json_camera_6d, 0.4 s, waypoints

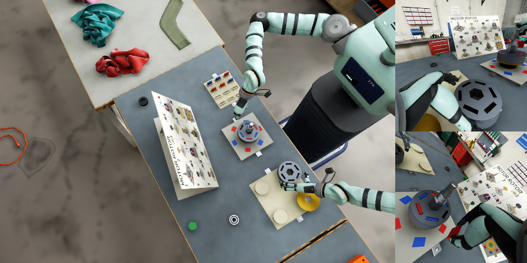R 187 -73 1263, 5 34 94, -60 76 -24, 12, tips 13 21 104, 12 55 106, 5 36 56. L 417 204 1220, -19 -30 93, 94 -34 8, 81, tips 13 19 99, 18 -98 99, 3 -98 100. Base. Camera 1279, -4 -34 -94
{"right": {"position": [0.187, -0.073, 1.263], "rotation": [0.800, 0.552, -0.235, -0.598, 0.764, -0.243], "gripper": 0.012, "thumb": [0.013, 0.021, 0.104], "index": [0.012, 0.055, 0.106], "middle": [0.005, 0.036, 0.056]}, "left": {"position": [0.417, 0.204, 1.220], "rotation": [-0.289, -0.892, -0.348, 0.938, -0.336, 0.083], "gripper": 0.081, "thumb": [0.013, 0.019, 0.099], "index": [0.018, -0.098, 0.099], "middle": [0.003, -0.098, 0.100]}, "base": [0.000, 0.000, 0.000]}

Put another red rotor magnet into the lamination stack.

{"right": {"position": [0.200, -0.031, 1.243], "rotation": [0.865, 0.459, -0.204, -0.500, 0.822, -0.271], "gripper": 0.000, "thumb": [0.014, 0.032, 0.102], "index": [0.014, 0.045, 0.103], "middle": [0.005, 0.037, 0.053]}, "left": {"position": [0.417, 0.204, 1.219], "rotation": [-0.288, -0.892, -0.348, 0.938, -0.336, 0.083], "gripper": 0.081, "thumb": [0.013, 0.020, 0.098], "index": [0.018, -0.098, 0.099], "middle": [0.003, -0.098, 0.100]}, "base": [0.000, 0.000, 0.000]}
